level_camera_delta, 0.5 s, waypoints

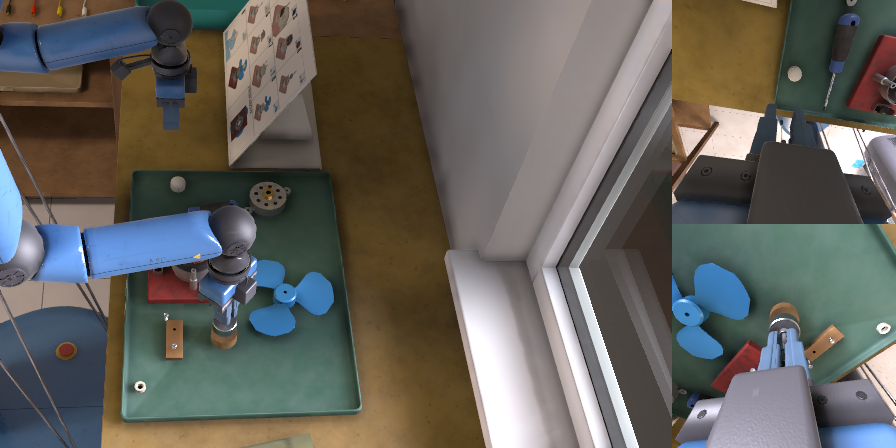R -18 1310 860, 0 100 0, -54 0 -84, 9. L -149 1222 1220, 0 100 0, 10 0 -99, 19. Base. Camera 1399, 10 77 63, 99 -13 0

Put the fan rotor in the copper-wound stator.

R470438560500477500491 L500500500 B500500500
